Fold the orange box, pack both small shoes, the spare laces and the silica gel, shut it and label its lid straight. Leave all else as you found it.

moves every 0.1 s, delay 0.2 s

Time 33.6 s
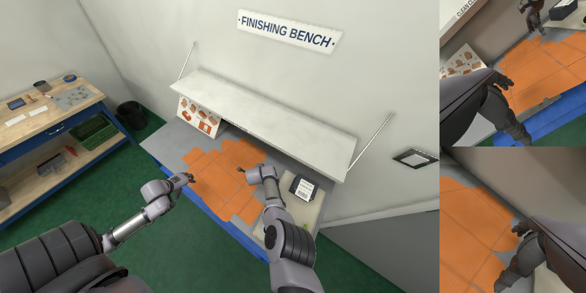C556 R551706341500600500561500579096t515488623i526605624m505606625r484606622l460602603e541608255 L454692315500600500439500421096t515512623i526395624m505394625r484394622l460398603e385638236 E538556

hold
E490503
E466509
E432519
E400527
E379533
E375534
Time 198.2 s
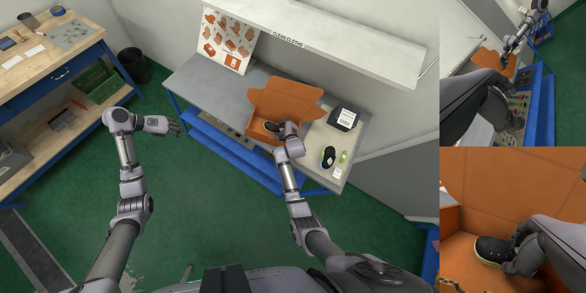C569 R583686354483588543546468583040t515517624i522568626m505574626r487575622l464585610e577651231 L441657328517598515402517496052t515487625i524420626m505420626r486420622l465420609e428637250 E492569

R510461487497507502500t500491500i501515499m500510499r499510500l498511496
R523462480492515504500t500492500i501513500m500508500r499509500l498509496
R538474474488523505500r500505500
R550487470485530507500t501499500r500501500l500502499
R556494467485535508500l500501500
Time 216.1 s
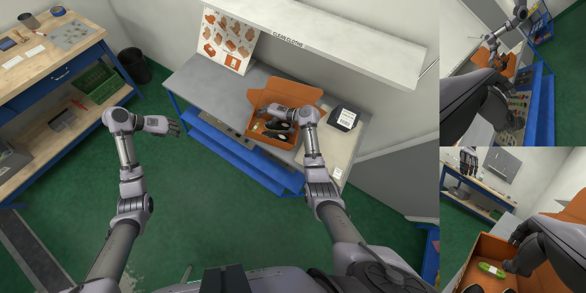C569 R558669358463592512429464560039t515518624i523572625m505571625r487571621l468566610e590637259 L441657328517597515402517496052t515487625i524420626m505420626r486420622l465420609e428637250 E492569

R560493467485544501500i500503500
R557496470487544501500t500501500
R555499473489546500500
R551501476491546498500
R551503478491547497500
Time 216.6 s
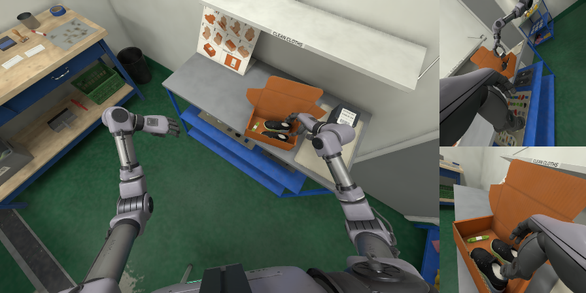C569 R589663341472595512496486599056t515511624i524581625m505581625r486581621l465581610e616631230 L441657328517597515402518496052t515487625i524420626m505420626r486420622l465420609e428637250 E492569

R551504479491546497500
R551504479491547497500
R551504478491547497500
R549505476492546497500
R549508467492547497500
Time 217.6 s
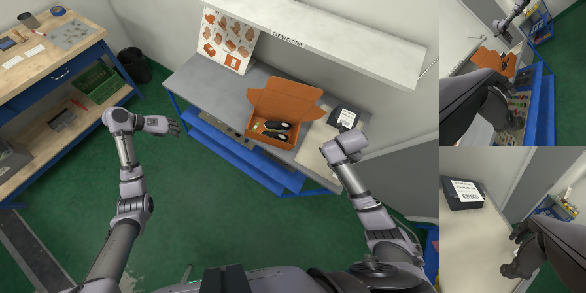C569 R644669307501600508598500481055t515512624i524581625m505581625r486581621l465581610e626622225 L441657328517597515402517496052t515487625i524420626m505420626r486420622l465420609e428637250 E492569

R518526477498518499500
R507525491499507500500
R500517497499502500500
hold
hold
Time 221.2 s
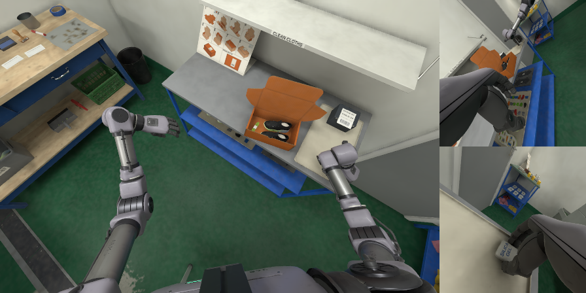C569 R655693293506600502584496445038t515518625i523571626m505571625r487568622l467572610e616633225 L441657328517598515402517496052t515487625i524420626m505420626r486420622l465420609e428637250 E492569

hold
R500496500t500509499
R500489499
R499479500
R498468501500498500500
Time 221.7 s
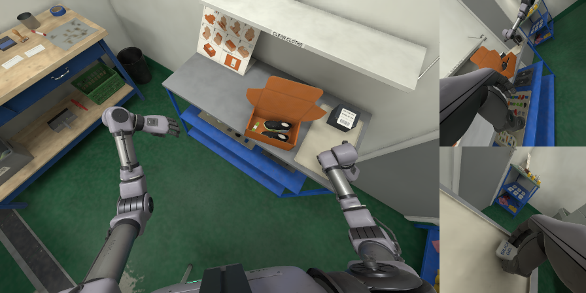C569 R655693293506600502584496445036t515520624i523571625m505571625r487569622l468566610e616632225 L441657328516598515402517496052t515487625i524420626m505420626r486420622l465420609e428637250 E492569

R490464511501489501500
R478465526501477501500
R467468539502466502500
R461472548502460502500
R460476549503457502500
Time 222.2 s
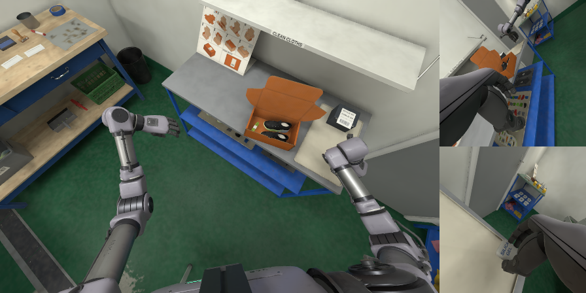C569 R650677298505600504592497461036t515520624i523571625m505571625r487569622l468566610e624625223 L441657328517597515402517496052t515487625i524420626m505420626r486420622l465420609e428637250 E492569

R458479547504456502500
R457484540505456502500
R454491532507455503500
R452497524508455503500t499509499m500497500r500498499
R452499521509454504500
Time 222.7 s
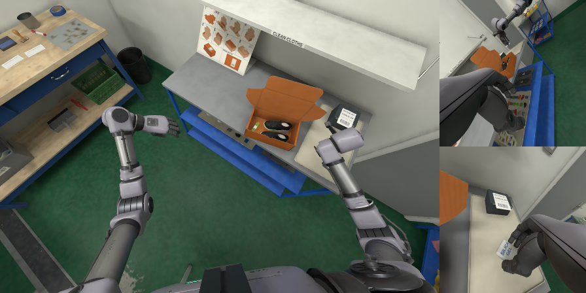C569 R627664323495599510592500539036t515520624i523571625m505571625r487569622l468566610e619629227 L441657328516598515402517496052t515487625i524420626m505420626r486420622l465420609e428637250 E492569

R451500521509454504500
R453499521509456504500
R452500523509456504500
R453501524510456502500
R451503527512455501500
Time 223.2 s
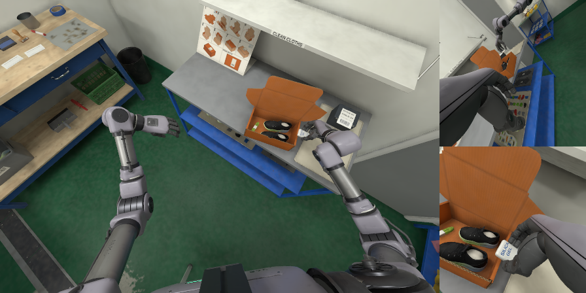C569 R600663335479597514530493595036t514519625i523571625m505570626r487569621l468566610e620628225 L441657328516598515402517496052t515487625i524420626m505420626r486420622l465420609e428637250 E492569

R451505529513457499500
R449506531515457498500
R449506532516457498500
R455515528514463499500
R466532521510472499500
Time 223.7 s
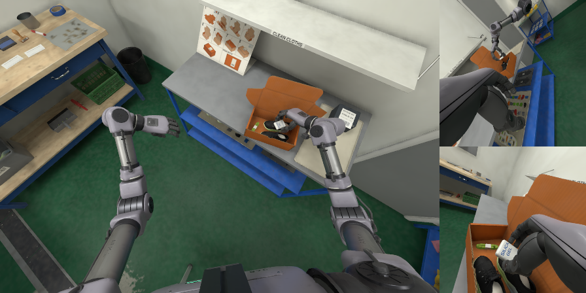C569 R573665350470594513450473582036t514519625i523571625m505570626r487569621l468566610e604637245 L441657328516598515402517496052t515487625i524420626m505420626r486420622l465420609e429637250 E492569

R478544511506482499500
R491544503503492500500
R499538500t501510498i500496500r500499500
R501529500
R500517500
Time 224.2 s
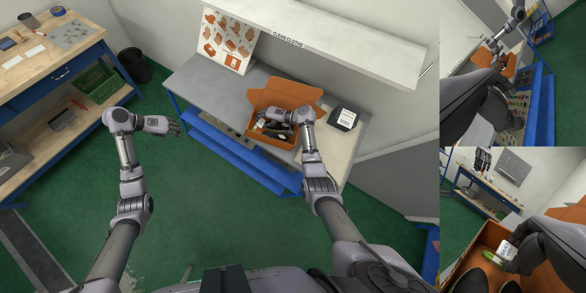C569 R557681359464593513420462546036t514519625i523571625m505570626r487569621l468566610e585635265 L441657328516598515402517496052t515487625i524420626m505420626r486420622l465420609e429637250 E492569

hold
hold
R501500500
hold
hold
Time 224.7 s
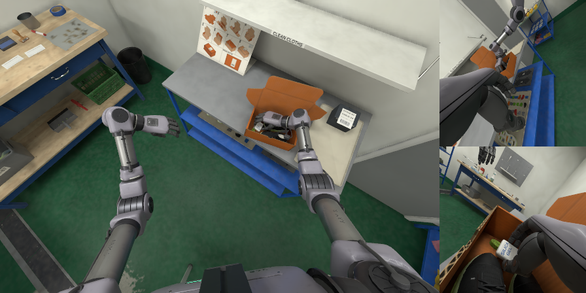C569 R557690359465593513420462546036t515520624i523571626m505571626r487570622l468566610e583635267 L441657328517598515402517496052t515487625i524420626m505420626r486420622l465420609e428637250 E492569

R501500500t501504499i500497499m500498499r500499500 L498500486
Rt499500500i500499500m500499500r500500501 L496500470
R501500498t500499500i500501500m500501500r500501500l500501500 L494501456
R501499499 L493501449
R501492499i500502500m500502500r500502499l500502500 L494500448
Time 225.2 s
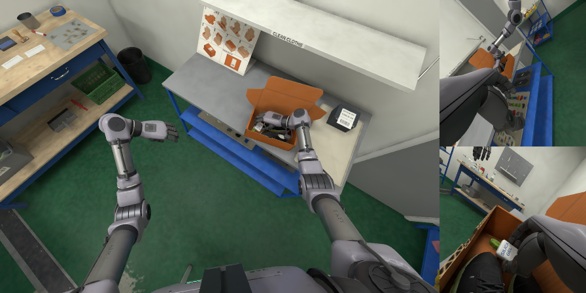C569 R557690359465593513420463546038t514519624i523571626m505571626r487570622l468566610e583635267 L440657320516597515402517496052t515487625i524420626m505420626r486420622l465420609e426640244 E492569

R501483500t500499500i500502500l500502500 L494500452
R501472500t500495500i500505500m500505500r500505500l499505500 L495501462
R501464498t500493500i501508500m500508500r499509500l498511500 L497500474
R499458492499500501500t500495500l497512500 L499500486
R494458483497500502500t500499500i500503499m500504499
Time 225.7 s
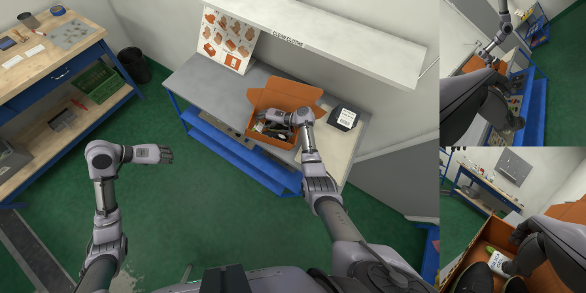C569 R558680359465593514420463546045t514516624i523576626m505575626r487574622l467570610e585635265 L437657295516598515402517496052t515487625i524420626m505420626r486420622l465420609e410644217 E492569

R487467471495500504500
R481480461493499506500
R478488456492499508500
R478490455492499508500
R478490454491499508500
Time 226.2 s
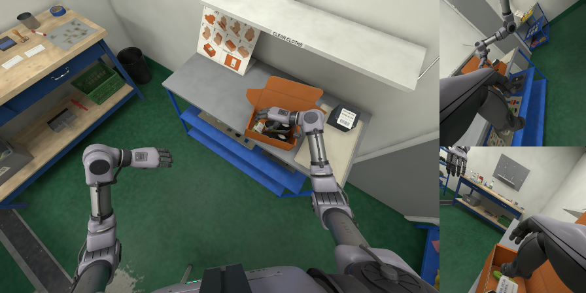C569 R551663344459591506422462549052t515513624i524580625m505581625r486581621l465581610e594639253 L436657293517597515402517496052t515487625i524420626m505420626r486420622l465420609e406642213 E492569

R479491455491499507500
R479491456492499507500
R478491455492500507500
R479491456492500507500
R480491459492499507500
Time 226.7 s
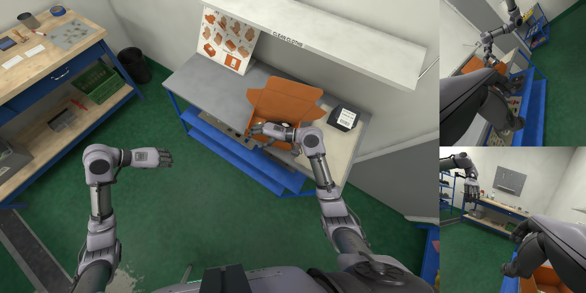C569 R539657319448585492426460555052t515513624i524580625m505581625r486581621l465581610e601642235 L436657293517597515402517496052t515487625i524420626m505420626r486420622l465420609e406642213 E492569

R483492465493499506500
R486494473495499505500
R492497484497500503500
R498499496499500501500
hold
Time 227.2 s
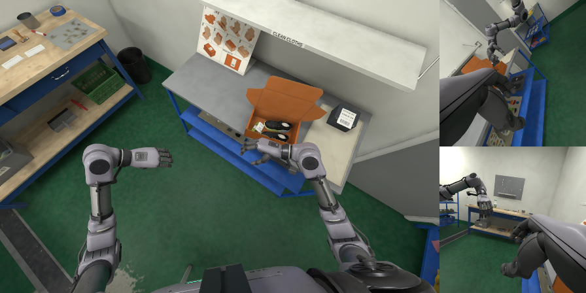C569 R529653299440578482430459559052t515513624i524580625m505581625r486581621l465581610e603642221 L436657293517598515402517496052t515487625i524420626m505420626r486420622l465420609e406642213 E492569

hold
R500501500
hold
R500500500 B503498497
B510494487
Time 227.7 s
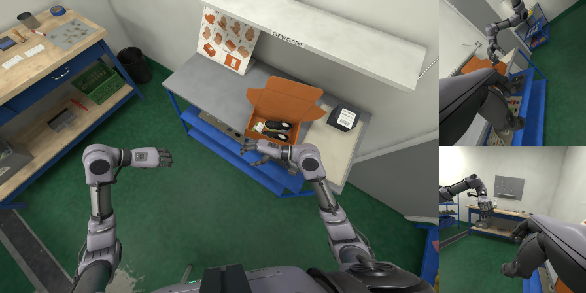C569 R529653299439577482430459559052t515513624i524580625m505581625r486581621l465581610e603642220 L436657293517598515402517496052t515487625i524420626m505420626r486420622l465420609e406643213 E492569

B519486474
B528476461
B536468450
B543464442
B548464438
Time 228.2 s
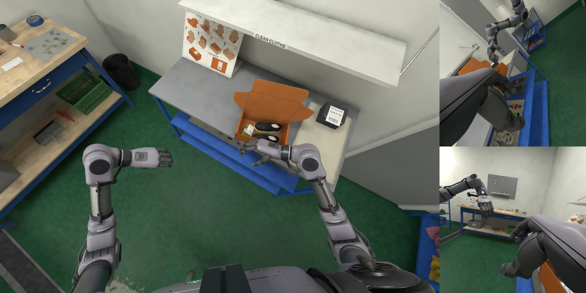C569 R529653299439577482431459559052t515513624i524580625m505581625r486581621l465581610e602642219 L436657293516598515402517496052t515487625i524420626m505420626r486420622l465420609e405642209 E492569

B551464435
B551466436
B547469441
B541473448
B533478458
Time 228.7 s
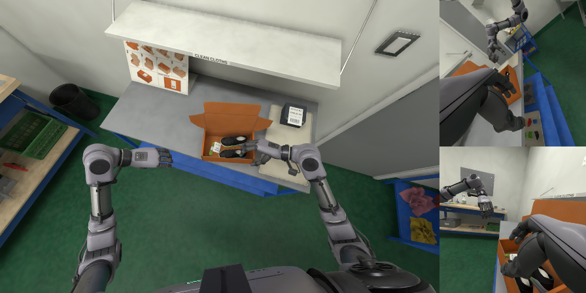C569 R529653299439577482430459559052t515513624i524580625m505581625r486581621l465581610e602642219 L437657293517597515402517496052t515487625i524420626m505420626r486420622l465420609e405643208 E492569

B524484470
B514491483
hold
hold
hold
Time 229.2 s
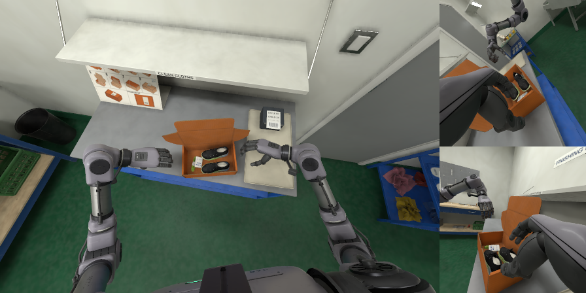C569 R529653299439577482430459559052t515513624i524580625m505581625r486581621l465581610e603642220 L437657293516598515402517496052t515487625i524420626m505420626r486420622l465420609e406643213 E492569

hold
hold
hold
hold
hold
R500501500e497497498 L500501500e503497499
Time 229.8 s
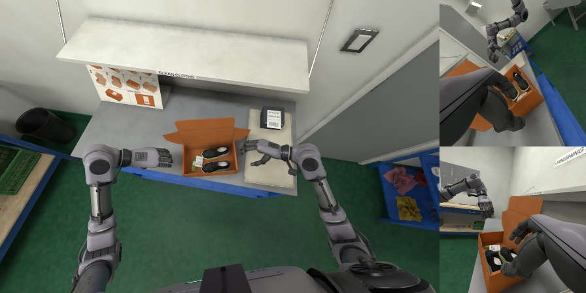C569 R529653299439577482430459559052t515513624i524580625m505581625r486581621l465581610e603642220 L436657293517598515402517496052t515487625i524420626m505420626r486420622l465420609e406643213 E492569

Re494494497 Le506494498
Re492491496 Le508491497
Re492489496 Le508489497
Re491488496 Le509488497
R500500500e492488496 L500500500e508488497
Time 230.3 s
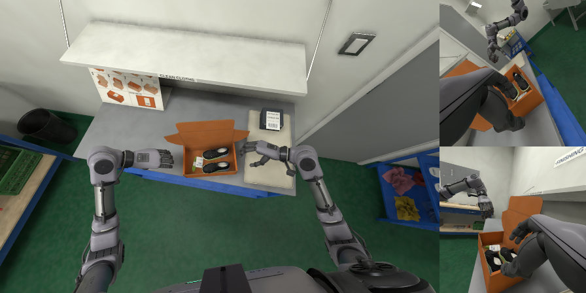C569 R529658299439577482430459559052t515513624i524580625m505581625r486581621l465581610e601644219 L436662293517597515402517496052t515487625i524420626m505420626r486420622l465420609e408645212 E492569

Re494490497 Le507490498
L500499500
hold
hold
hold
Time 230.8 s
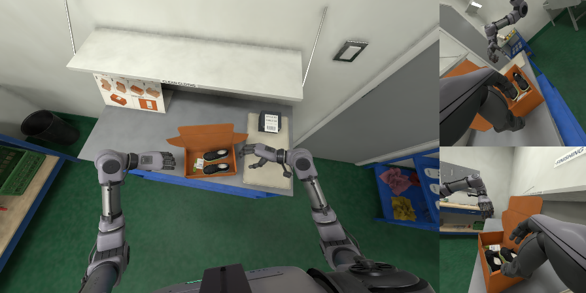C569 R529664299439577482430459559052t515513624i524580625m505581625r486581621l465581610e598645217 L436668293517598515402517496052t515487625i524420626m505420626r486420622l465420609e412646211 E492569

R501491510495506503500t500503500i500498500m500499500r500498500 L499497506506506499500t500498500i500502500m500502500r500502500l501503500
R502482521488512506500t500507500i499495500m500495500r500495500l501496500 L497494512512513498500t500495500i500505500m500505500r500505500l501505500
R502474530483516508500t500510500i499492500m500492500r501492500l502493500 L495491519517519497500t500495500m500505500
R502469536480520510500t500505500i499490500m500489500r501490500l502490500 L494490522521523496500t500499500i500501500m500501500r500504500
R503465542477524512500t500504500i500496500m500495500r500495500l501497500 L494489525524526495500t500494499i500503499m500502499
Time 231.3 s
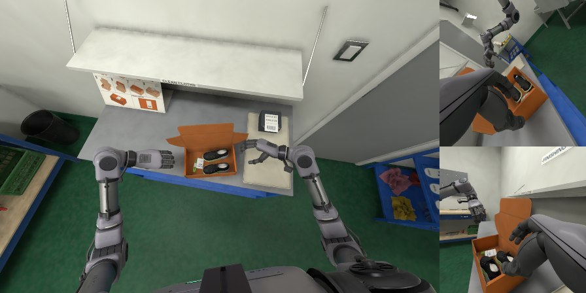C569 R530658305433571480440463571045t515518625i523577625m505578625r486577622l465578610e599644219 L436666296521595524402519511047t515484625i523423626m505423626r487423622l466423609e411645213 E492569

R501464543475526513500t500504500i500496500m500495500r500496500l501497500 L494489527525527495500t500499500i500502500m500501500
R492465540476525512500t501504499i500499500m500501500l501497500 L493489529526528495500t500498500i500502500
R481470535480521511500t501500500i500500501m500499500r500499500l500499500 L494491529526527496500t500495500i500504500m500502500
R469483521488513507500t500501500i500501500r500499500l500498500 L503501529519520497500t499500500i500501500m500501500
R462495507t500504500i500498500m500498500 L513513528511512498500t500501500i500499500
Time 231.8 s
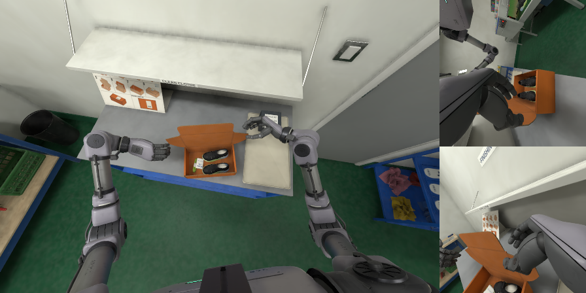C569 R527639327412547489484494598030t515525624i522569625m505570625r487569622l467570610e592647231 L433659312548574547423509564040t515481624i523426625m505425625r487426622l466424609e409640229 E492569

R466501500t500501500i500498500m500499500 L517517521505505500500i500498500
R474501499t500502500i500497500 L515515513
R487501500t500498500i500499500 L508508506
R496500500t500499500
Ri500501500
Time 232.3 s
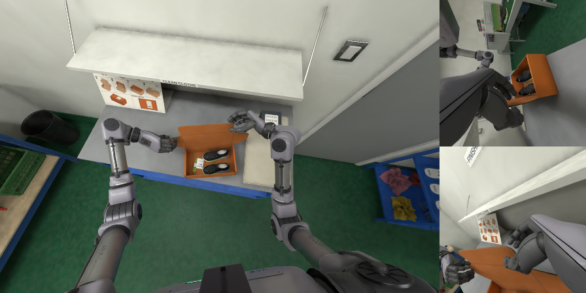C569 R511636330410542492492500600027t515527624i522568625m505569625r487568621l467569610e560653235 L440665323558565549435500576040t515480624i523426625m505426625r487426622l466424609e419638244 E492569

hold
L500500500
hold
Rt500503500i500496500m500497500r500497500l501496500
Rt500505500i500495500m500495500r500495500l501494500
Ri500495500
Rt500504500i499495500m500495500r500495500l501494500
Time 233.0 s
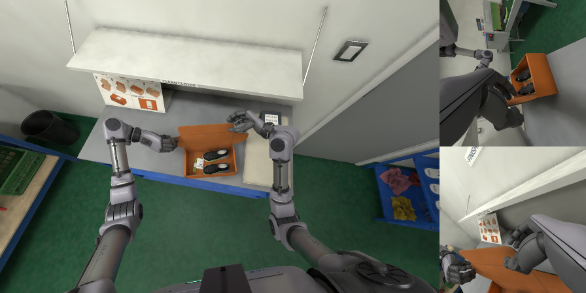C569 R511636331410542492492500600025t515527624i522567625m505567625r487567622l468567610e559653235 L440665324557566549435500576040t515481624i523426625m505426625r487426622l466424609e420638244 E492569

Rt500504500i499495500m500495500r500495500l501494500
Ri499494500m500495500r500495500l501493500
Rt500504500i499494500m500495500r500495500l501493499
Rt500504500i499494500m500495500r500495500l501494499
Rt500504500i499494500m500495500r500495500l501496500
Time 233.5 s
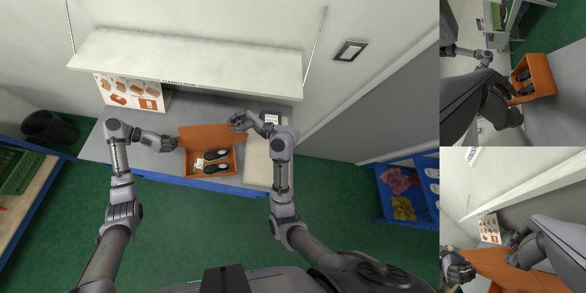C569 R511636331410542492492500600011t515533624i521558626m505559625r488559622l470558610e559653235 L440665324557566549435500576040t515481624i523426625m505426625r487426622l466424609e420638244 E492569

Rt500504500i500495500m500495500r500495500
Rt500505500m500495500r500495500
Rt500505498i500495498m500499499r500495500l500498500
Rt501515494i499490496m500498498r500495500l501496500
Rt503525488i499486493m500495496r500496498
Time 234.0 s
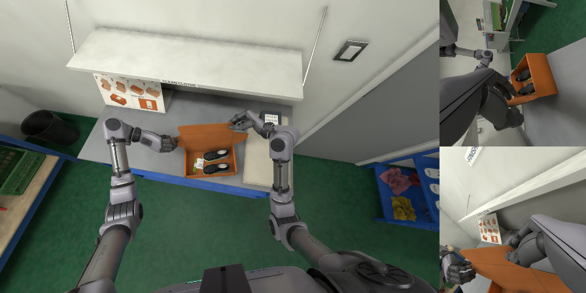C569 R511636331410542492492500600000t515537625i521553626m505552626r489552622l471552610e559653235 L440665324557566549435500576040t515481624i523426625m505426625r487426622l466424609e420638244 E492569

R500501498503500500500t504527487i499485493r500495498
R501501496508500501500t504527488i499484493m500494498r500494497
R501501491516500501500t504525489r500495498
R501503486525500502500i499482492
R501506483532500503500m500495497
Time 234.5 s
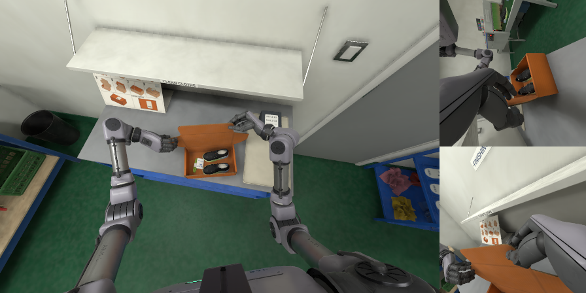C569 R511636329409542496492491599000t515540624i521552626m505552624r489550622l472549610e559653233 L440665324557566549435500576040t515481624i523426625m505426625r487426622l466424609e420638244 E492569

R501509481536500503500
R500512483535500503500 Ll500501501
R500515486533500502500t501523489i498478490r500499500
R500517488529500502500 Ll500502501
R501519490527500502500t497518492i498474489r500499500
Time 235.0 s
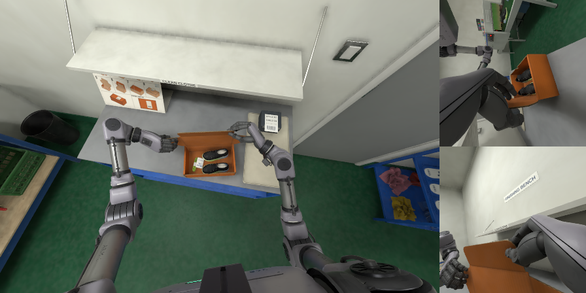C569 R511638322407532520494435575000t519543623i521556627m505551624r489547620l472549610e569654216 L440665324557565549435500576040t515481624i523426625m505426625r487426622l466424609e420638244 E492569

R501521492528500501500t498519490i498477490r500498499
R501521494530500501500
R501523495534500502500 Ll500500499
R502525497537500503500 Ll500499499
R502526500538500503500
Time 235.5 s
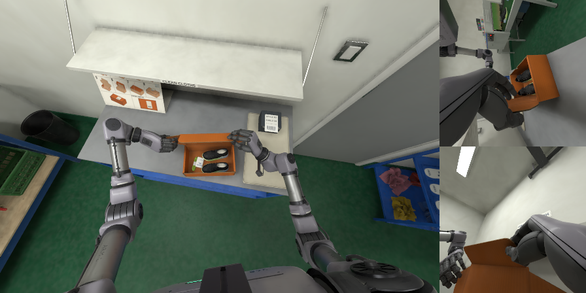C569 R511645317406512533497404529000t520546622i521558627m505555625r489550622l472549610e580652220 L440665324557566549435500576040t515481624i523426625m505426625r487426622l466426610e420638244 E492569

R501525502537499502500t499519490i498478491
R500521504533499502500
R500518505528499501500t500520490i498480492r501491496
R500514504521499501500e487482544
R500510503514499500500
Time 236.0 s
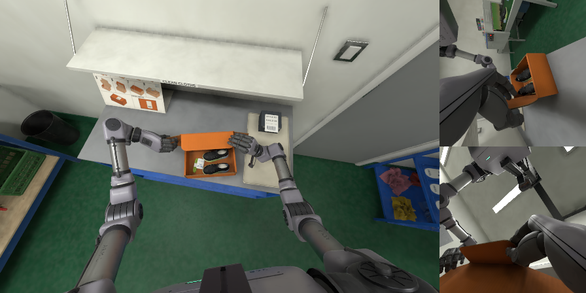C569 R511654318407483533504408461000t519545622i521557627m505555626r489553623l472549610e572650243 L440665324557566549435500576040t515481624i523426625m505426625r487426622l466425609e420638244 E492569

R500507501507499499500
R500505500502499499500
hold
hold
R501498496487499498500t501518492i499483494m500492497
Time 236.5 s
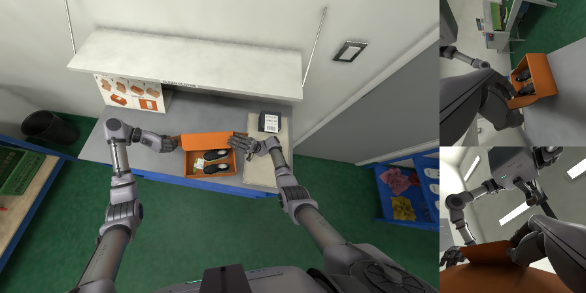C569 R511657320407475528505418444000t519545622i521557627m505555626r489553623l472549610e567644258 L440666324557566549435500576040t515481624i523426625m505426625r487426622l466425609e420638244 E492569

R501492493476499497500t500507497i499493498m500497499r500496499
R501491491473500498500t500500499i500501500m500501500r500501500
R502490494474500499500t500500499l500501500
R503489497476500499500t500500499i500501500r500500499
R505489498477500498500t500499500m500500499r500500499l500502500
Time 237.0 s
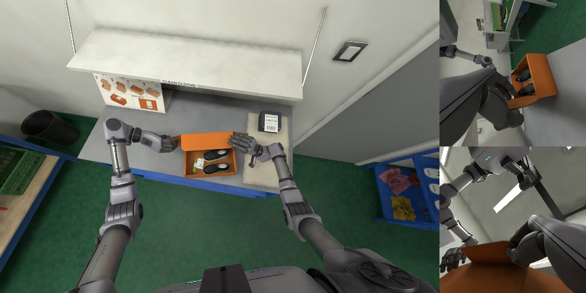C569 R512654318406488533502404472000t519543622i521558627m505557626r489555624l472549610e572649243 L440666324557566549435500576040t515481624i523426625m505426625r487426622l466425609e420638244 E492569

R508489500480499495500t500498500i500501499m500502499r500502499l499503500
R512488501484498492500t499493501i501507499m500505499r500505499l499506500
R519488503493497488500t498488502i501512498m500509499r499512499l497513500
R525491503501495485500t497485502i501512497m500510500r499511499l497516500
R530495504511493483500t497484502i501509498m500510500r499512499l496517500
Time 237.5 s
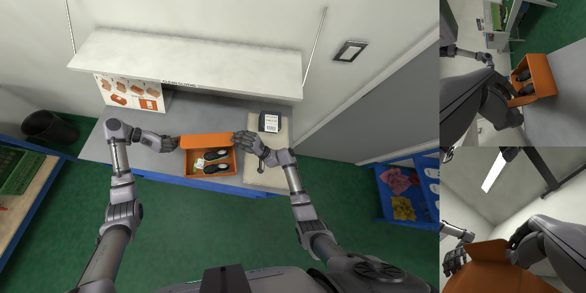C569 R516648318406510532492401507009t518539622i522564627m505561625r488559623l471553609e582651229 L440665324557566549435500576040t515481624i523426625m505426625r487426622l466425609e420638244 E492569

R531498504519491482500t498487501i501506500m500508501r499509499l497512500
R525502505525489479500t499492500i500502501m500505500l498508500
R516506506527488477500r500503500
R510508506527488477500t500499500
R509509506528488476500
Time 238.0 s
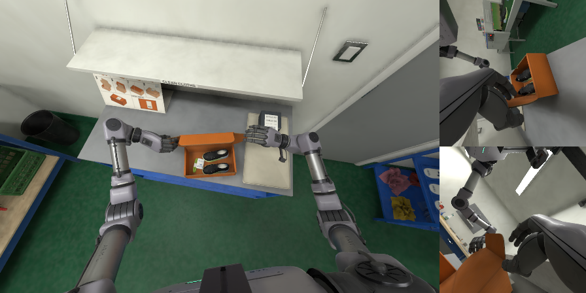C569 R531648320410535525459413473040t515520624i523575625m505574625r487574621l466574610e598642238 L440666324557566549435500576040t515481624i523426625m505426625r487426622l466425609e420638244 E492569

R509509506528488476500
R508509505526488476500
R507509504527488476500
R506511506527488477500
R496517511519491483500
